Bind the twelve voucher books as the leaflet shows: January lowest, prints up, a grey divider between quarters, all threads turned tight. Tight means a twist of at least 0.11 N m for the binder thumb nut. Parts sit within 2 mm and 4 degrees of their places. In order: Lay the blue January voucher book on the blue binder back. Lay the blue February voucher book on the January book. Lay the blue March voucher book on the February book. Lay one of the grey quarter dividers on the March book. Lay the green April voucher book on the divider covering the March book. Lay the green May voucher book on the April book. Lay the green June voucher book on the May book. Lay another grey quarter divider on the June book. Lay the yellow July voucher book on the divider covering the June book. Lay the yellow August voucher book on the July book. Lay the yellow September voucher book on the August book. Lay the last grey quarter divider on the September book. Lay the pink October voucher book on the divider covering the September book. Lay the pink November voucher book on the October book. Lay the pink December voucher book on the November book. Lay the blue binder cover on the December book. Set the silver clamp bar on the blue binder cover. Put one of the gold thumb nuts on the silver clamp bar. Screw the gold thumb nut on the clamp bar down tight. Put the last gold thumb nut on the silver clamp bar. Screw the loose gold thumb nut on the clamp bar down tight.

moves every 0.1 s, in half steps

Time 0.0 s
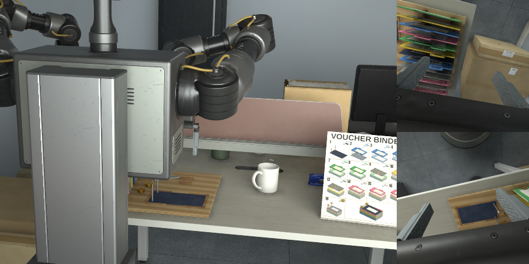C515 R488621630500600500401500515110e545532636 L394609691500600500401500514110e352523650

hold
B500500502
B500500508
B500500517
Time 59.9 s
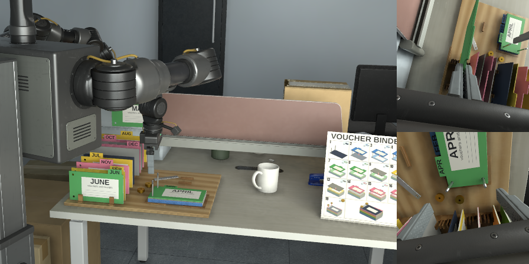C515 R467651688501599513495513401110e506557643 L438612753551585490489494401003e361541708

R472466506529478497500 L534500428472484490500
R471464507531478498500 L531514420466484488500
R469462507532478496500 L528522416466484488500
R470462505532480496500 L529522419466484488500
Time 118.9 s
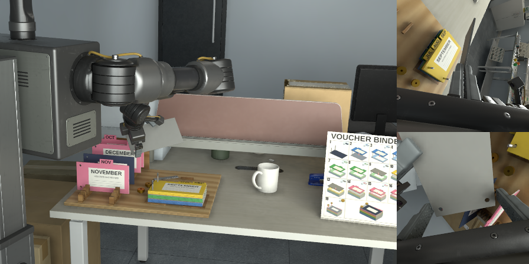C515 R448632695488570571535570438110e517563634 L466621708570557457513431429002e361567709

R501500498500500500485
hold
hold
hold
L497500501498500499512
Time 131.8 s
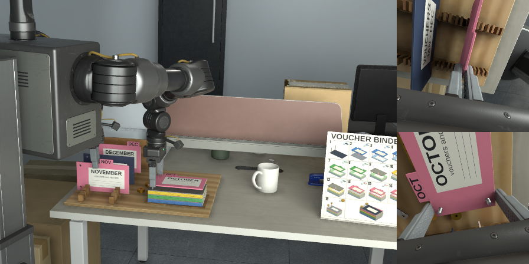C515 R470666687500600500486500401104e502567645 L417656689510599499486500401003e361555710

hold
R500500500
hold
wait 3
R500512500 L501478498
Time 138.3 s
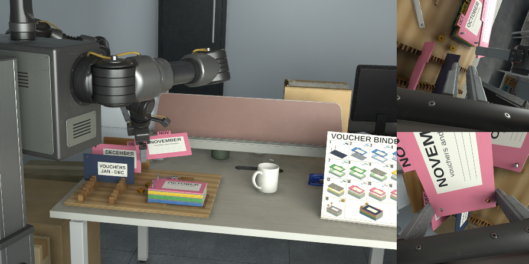C515 R457639692496587549519549415104e513556638 L440620719539583460504455411014e361544709

R531522489466522503500e484486513 L454520528534514501500
R531522487466522503500 L454520528536514502500
R531520487466522503500 L454520526537514500500
R530522486466522503500 L454520526535514499500
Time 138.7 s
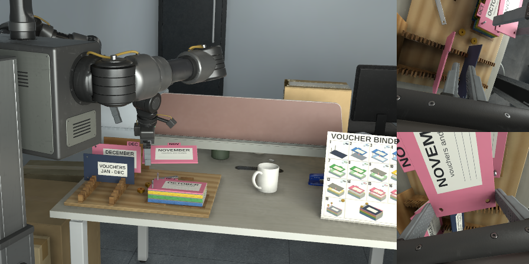C515 R463643690500596527504527404104e510555640 L431624725535591479494479402014e352540710

R530522486467522501500 L457530525532512500500
R530524486467522501500 L462552523528510501500
R524534490471518501500e473502519 L473564517521508502500e485518505
R518552494482512501500e474512515 L487560510e500532504
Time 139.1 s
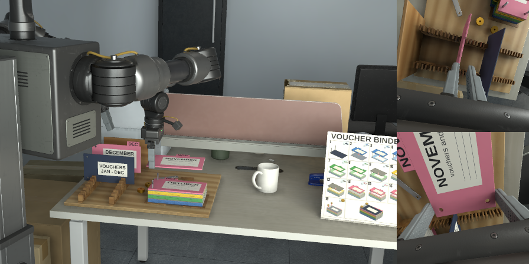C515 R469649687500600504489504401104e506556643 L423633729534594494487499401014e347541711

R510558498491506501500e482528512 L497540503
R503556497e489534506 L500518500
R501538498
R500518500
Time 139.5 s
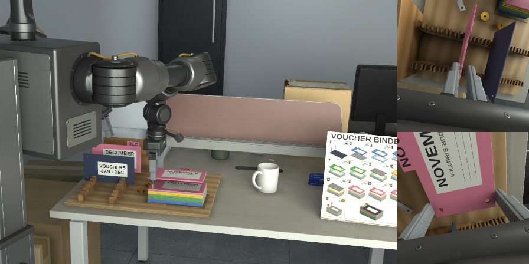C515 R470660687500600500486500401104e503562645 L423639730534594495486500401014e347545712

hold
hold
hold
R501504498 L500514500
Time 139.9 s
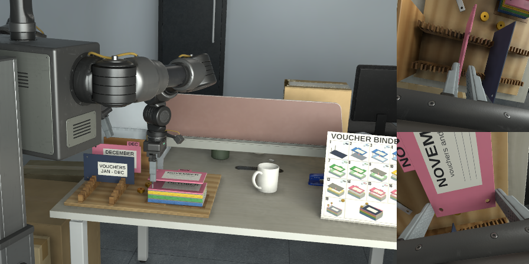C515 R470660687500600500486500401104e503562645 L423639730534594495486500401014e347545712

R503508499 L498530499501500498500
R503514499 L498542499
R500514500 L497544501
R498516499 L499540502
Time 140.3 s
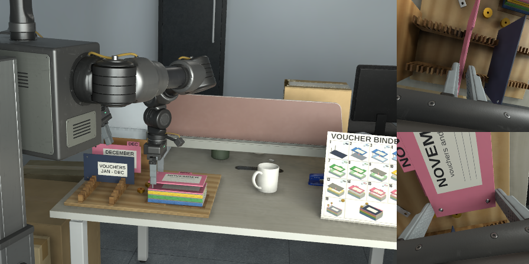C515 R470663687500600500486500401104e503564645 L422647730534594495486500401014e348550712

R500514500 L500532500500500500486
R500512500 L501518498
R500510500
hold
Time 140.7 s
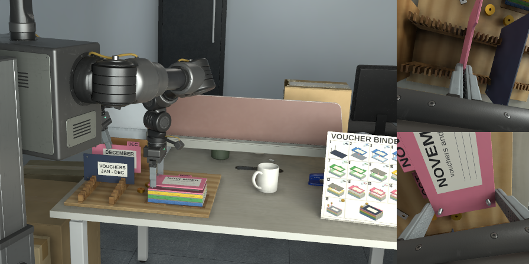C515 R470666687500600500486500401104e502566645 L422650730534594495486500401003e348553712

hold
hold
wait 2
R500508500 L500480500
R500516500500500500510 L502458501
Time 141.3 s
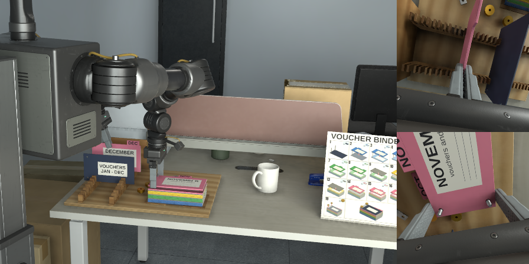C515 R470667687500600500486500401104e502566645 L422648730534594496486500401003e348552712

L507428499
R500500500 L515410495
R500478500 L526400496
R500458500 L535400493
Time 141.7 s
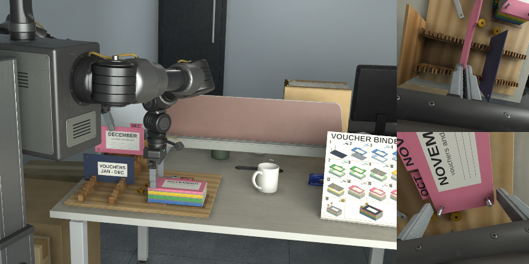C515 R470665687500600500486500401110e502567645 L426630730534594495486500401003e348542711

R501432498506496500500 L542406492
R498418495512492498500 L547412487494498498500e531446483
R498424490520486498500 L547440476484492496500e526474489
R496442488528480496500 L544470466473486491500e518506499
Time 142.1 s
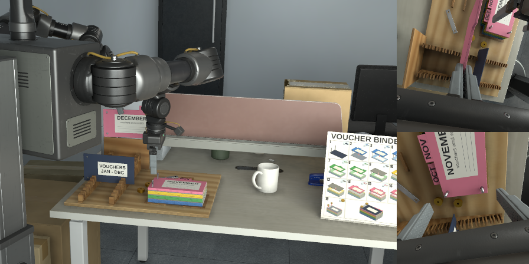C515 R470652686501600508492508401110e508557642 L434615727536593492488496401003e353532708

R495454487531478498500 L540500462468484489500
R494456489533478499500 L536512465466482488500
R493454491534478497500 L535518467466482488500
R489454491532480496500 L536516465468484489500
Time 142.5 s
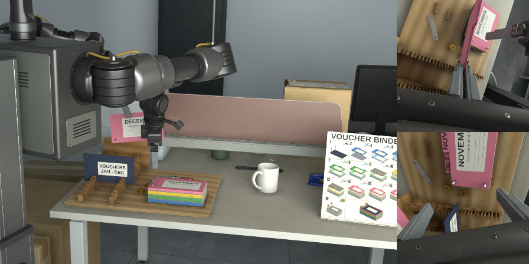C515 R469641683500594534509534406110e517552634 L443617719546585474500470404003e354540710

R480456496532480496500e523482477 L535516463468484489500
R471460503532478496500e515492485 L535514463468484489500
R460466514532478496500e505500493 L534516464465482490500
R448468522534478497500e496510505 L535514467465482490500
